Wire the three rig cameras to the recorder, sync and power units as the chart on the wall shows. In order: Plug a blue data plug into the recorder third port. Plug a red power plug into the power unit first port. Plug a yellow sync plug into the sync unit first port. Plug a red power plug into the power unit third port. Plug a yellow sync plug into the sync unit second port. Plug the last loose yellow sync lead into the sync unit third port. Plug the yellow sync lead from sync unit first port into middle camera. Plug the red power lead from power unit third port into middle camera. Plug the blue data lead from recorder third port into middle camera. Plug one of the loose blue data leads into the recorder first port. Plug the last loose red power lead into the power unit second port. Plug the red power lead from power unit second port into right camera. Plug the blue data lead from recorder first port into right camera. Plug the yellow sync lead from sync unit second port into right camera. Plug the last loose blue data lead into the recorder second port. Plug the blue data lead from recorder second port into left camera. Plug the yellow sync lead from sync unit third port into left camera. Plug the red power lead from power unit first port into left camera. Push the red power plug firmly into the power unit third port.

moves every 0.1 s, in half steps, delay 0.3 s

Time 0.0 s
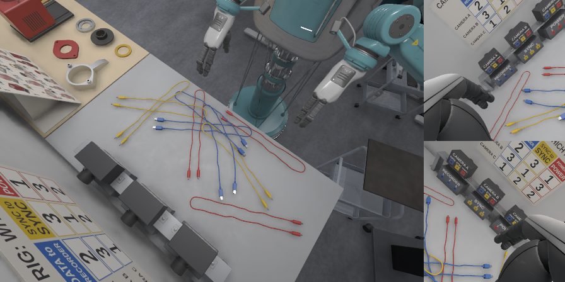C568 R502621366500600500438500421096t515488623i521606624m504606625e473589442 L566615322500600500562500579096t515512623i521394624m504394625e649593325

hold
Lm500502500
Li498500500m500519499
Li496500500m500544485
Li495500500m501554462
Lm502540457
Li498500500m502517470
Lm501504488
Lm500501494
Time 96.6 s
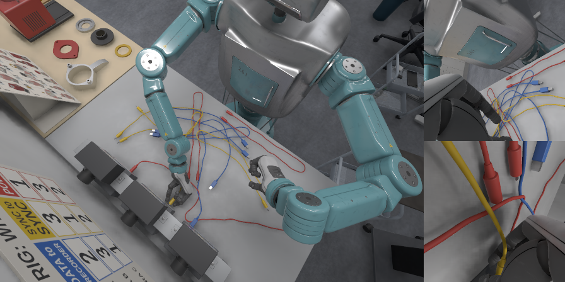C568 R464696267441553439580531449011t514530624i514569625m506544571e451632368 L528637278469595502494500400012t515472624i515434626m506457574e601612272

Ri501495500
hold
Ri500497500
Rm499500502
hold
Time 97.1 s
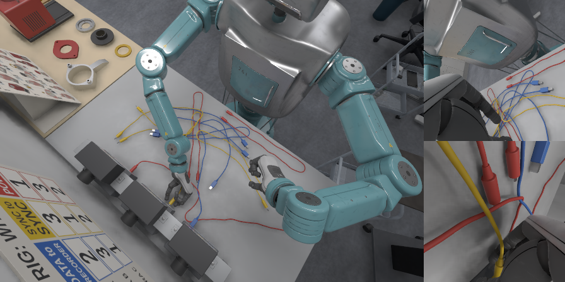C568 R465696267441553439580530449013t515528624i515568626m507543576e450632368 L528637278469595502494500400012t515472624i515434626m506457574e601612272

hold
hold
R500500500495504491500m500501501
R502494501487508481500
R502490501483510479500
R504488502482510478500m500500499
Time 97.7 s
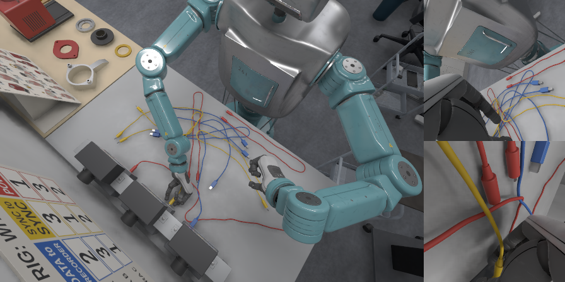C568 R465696267441553439580530449011t515528624i515565626m506543577e450632368 L528637278469595502494500400012t515472624i515434626m506457574e601612272

R504486502482510478500m500500498
R504488502483508479500
R502492501490506489500m500500498
R500498500495502496500
hold
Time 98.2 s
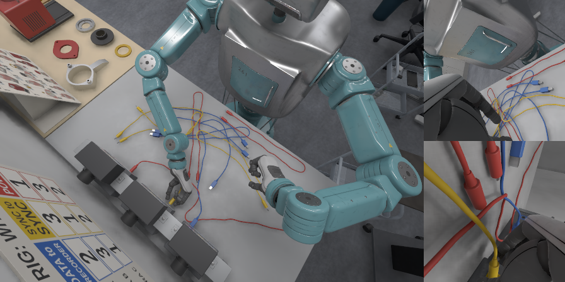C568 R466693267446555436579508439011t515528624i515565626m506543576e448642375 L528637278469595502494500400012t515472624i515434626m506457574e601612272

hold
R503498504t500503500i500496500
R505498504t500505500i501494500
R503498504t500505500i501494500
Rt500505500i501494500
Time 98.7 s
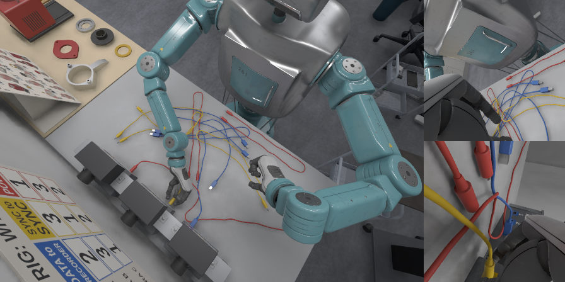C568 R466692267448555435578500437011t515528624i515565626m506544575e448645378 L528637278469595502494500400012t515472624i515434626m506457574e601612272

R502500501t500504500i500499500
Rt500504500
Rt500506498i501490497m500500499
Rt502518493i504477491m500500497
Rt503529486i506466483
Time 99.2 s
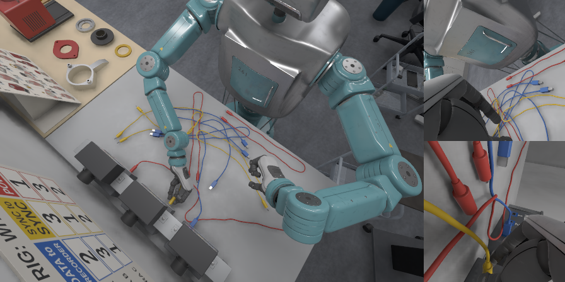C568 R466692268448555435578500437003t515534625i516559626m506543574e447646378 L528637278469595502494500400012t515472624i515434626m506457574e601612272

Rt504532484i504466481m500500497
Rt506531485i501467481m500500497
Rt509531485m500500497
Rt511531485m500500497
Ri506468482m500500497
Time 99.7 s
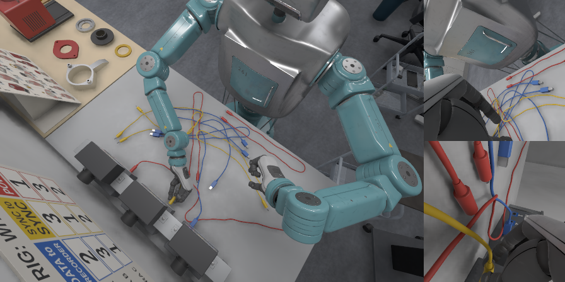C568 R466692268448555435578500437000t511537623i519556626m506543571e447646378 L528637278469595502494500400012t515472624i515434626m506457574e601612272

hold
Rm500500497
hold
R496500494503502504500t510532484m500500497
R494500490506504507500
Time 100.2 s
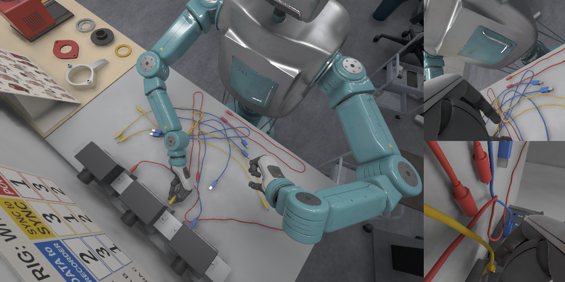C568 R467692268448555435578500437000t512536624i517556625m506544567e447646378 L528637278469595502494500400012t515472624i515434626m506457574e601612272

R493498492504504506500
Rt508533484m500501499
hold
hold
R488500492505498504500
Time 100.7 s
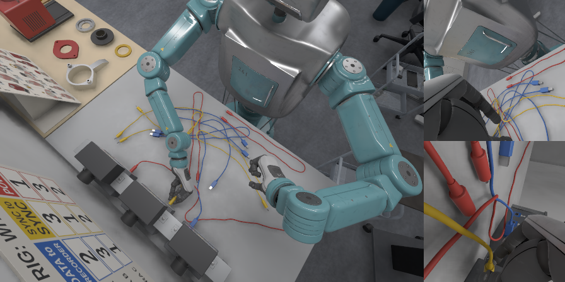C568 R467692267445555437577504436000t515536624i517556625m506544563e448644376 L529637278469595502494500400012t515472624i515434626m506457574e601612272

R485500489507496508500
R485498490
hold
hold
R481500493502494505500
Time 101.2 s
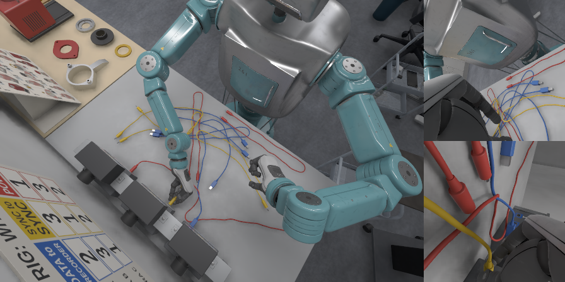C568 R467692266445556437578507438000t517535624i517556625m506545563e448642374 L529637278469595502494500400012t515472624i515434626m506457574e601612272

R477500489505488509500t503534482i507467481
R477500489504492506500
Rt498526486i507468481
R492486498499500502500t496522488
Rt491492503i500501500m500499511
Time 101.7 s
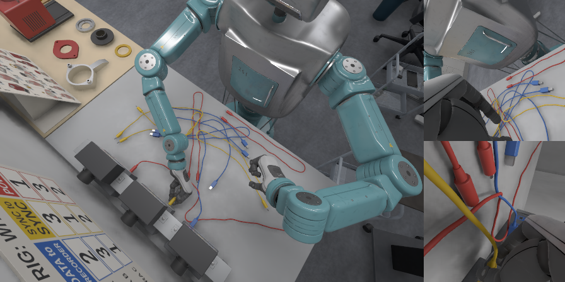C568 R465693266447556436581512443000t522544621i517553624m506545563e448638373 L528637278469595502494500400012t515472624i515434626m506457574e601612272

Rt493505498i502488494m500499509
Rt492497502i500498499m500500509
R496488498496504498500t496511496i503484493m500500501
R498488499495504496500t498523489i506472485m500500497
Rt499527486i507469482m500500497
